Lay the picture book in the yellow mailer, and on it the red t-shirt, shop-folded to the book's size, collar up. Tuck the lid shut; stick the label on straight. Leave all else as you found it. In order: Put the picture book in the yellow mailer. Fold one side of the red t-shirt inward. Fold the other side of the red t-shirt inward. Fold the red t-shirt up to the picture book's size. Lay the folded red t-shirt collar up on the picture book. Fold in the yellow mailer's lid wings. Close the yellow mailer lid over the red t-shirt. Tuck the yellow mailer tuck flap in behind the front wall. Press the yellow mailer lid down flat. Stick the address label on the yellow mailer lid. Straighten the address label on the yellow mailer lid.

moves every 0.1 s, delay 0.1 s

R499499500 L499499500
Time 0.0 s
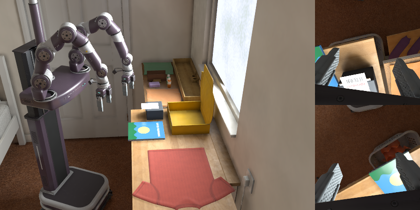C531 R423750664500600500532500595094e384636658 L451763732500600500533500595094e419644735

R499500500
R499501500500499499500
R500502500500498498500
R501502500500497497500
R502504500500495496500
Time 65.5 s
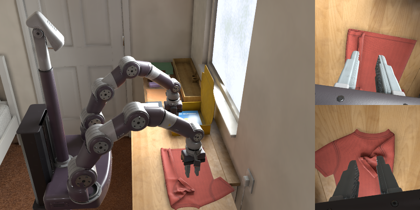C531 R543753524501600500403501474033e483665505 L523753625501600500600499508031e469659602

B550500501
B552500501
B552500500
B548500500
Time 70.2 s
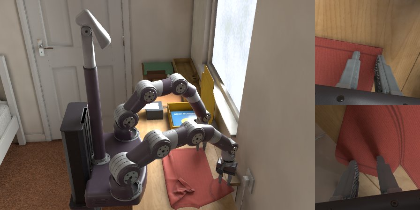C531 R588797556500600500408500538033e537700529 L563798625500600500600500509028e525685610

R499502499 L499502499
R499502499 L499501499
R499502499 L499501499
R499502499 L499502499
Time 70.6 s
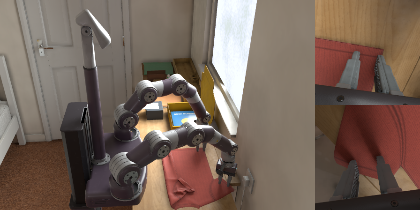C531 R587798556500600499408500538033e537701529 L563799625500600500600500508028e525685610

R499502499 L499502499
R499502499 L499502499
R499503499
hold
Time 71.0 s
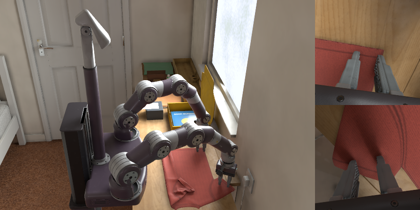C531 R587799556501600500408501538033e537702529 L563800625500600500600500509028e525686610

hold
hold
R499503499500500501496 L499502499500500500497
R498502500 L498502499
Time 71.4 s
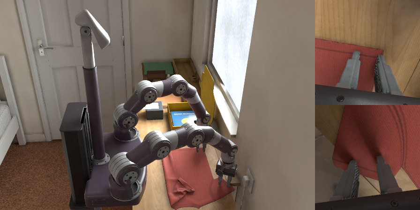C531 R588799556501600500408501538030e537702529 L563800625500600500600500509027e525686610

R496502500500500500496 L497502499500500500497
R496503500
R496502500500500500496 L496501499500500500496
R495502500
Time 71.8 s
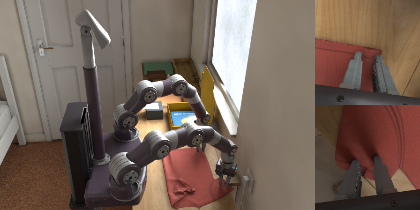C531 R587799557501600500408501538021e537702529 L563800624500600500600500509018e525686610

R495502500500500501496 L497502499500500500497
R495502500 L496502499
R496503500500500501496 L496502499500501500497
R496502500 L496502499
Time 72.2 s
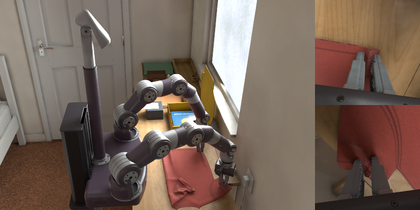C531 R586799557500600500408500538014e537701530 L562800624500600500600500508012e525686610

R495502500500500500496 L496502499500500500497
R495502500
R495502500500500501495 L496502499500500500495
R495503500 L495502499
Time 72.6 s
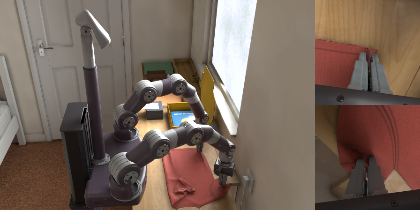C531 R585799557501600500408501538004e536701530 L561800624500600500600500508004e525685610

R496503500
L496502499
hold
R497502499500499500490
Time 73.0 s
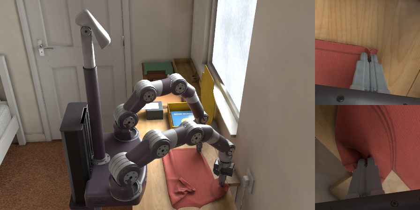C531 R585799558500600500408500538004e536700530 L561800624501600500600499508004e524685610

L498502499
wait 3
R497501499
R497499499 L498501499
R496495499 L497499499
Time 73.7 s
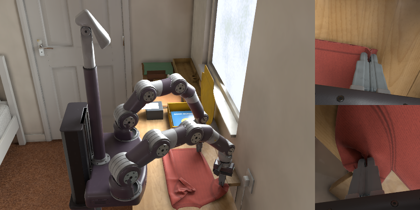C531 R584799558501600500407501538003e536700530 L561800624501600500600499508004e524685610

R496490499500499501500 L497497499
R495485499500498500500 L497495499
R493482499500497500500 L496493499
R490481498500496500500 L495491499
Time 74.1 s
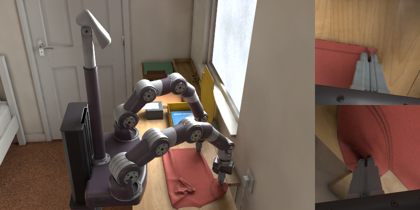C531 R583795558500600500407500536003e534696530 L560799624500600500600500508004e524684610

R487480498500495500500 L495491499
R485480498500493501500 L495491498
R483480498500492501500 L494492498
R481482498499491501500 L493493499
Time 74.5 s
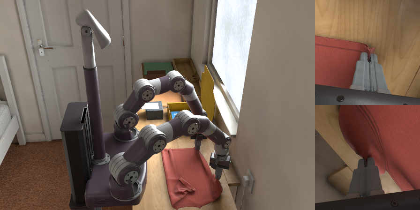C531 R578787557500600500404500529003e531687529 L558795624500600500600500508004e522680609

R480483498499490500500 L493493499
R480485497500490500500 L493493499
R479486497500489501500 L492494499
R477487497500488501500 L491495498500500501500
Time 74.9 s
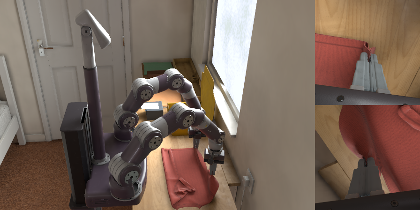C531 R570780557501600500401501515003e525677528 L555793624500600500600500508004e519677609

R476490497500488501500 L491495499
R476492497500488500500 L491496499
R476494497499489500500 L491497498
R475498497499488501500 L491498498
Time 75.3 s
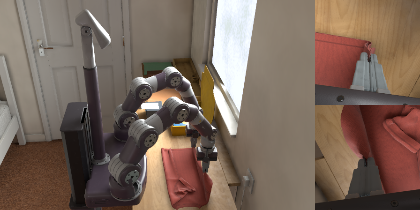C531 R560775556500600500400500497003e518670527 L552791624500600500600500508004e518675609

R475501497500488501500 L490500499
R475504497500488500500 L491500499
R475505497500488500500 L491501498
R476507497500488501500 L491502498
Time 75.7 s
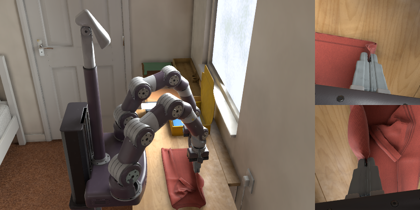C531 R549776555500600499402500479003e513666527 L548791623500600500600500508004e516674609

R477509497500488501500 L491503499
R478511498500489500500 L492503499
R479513497500490500500 L492504499500499500500
R480515497500490500500 L493505499
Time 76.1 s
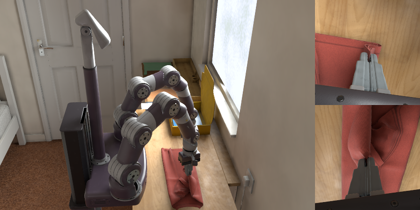C531 R539780554500600499408500462003e510666528 L545793623499600500600501508004e515674610

R483516498500491500500 L494505499500500500500
R486517498500494500500 L495505499
R490515498501496500500 L496504499
R493512498 L497504499
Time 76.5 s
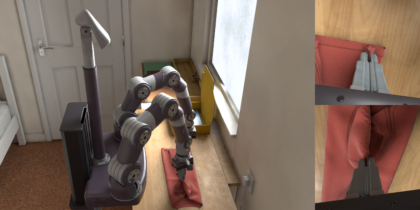C531 R532788554500600499413499451003e509669531 L542795623499600500600501508004e515675610

R496510498500499500500 L497503498
R497507499 L498502499
R498504499500499500500 L499501499
L499500499
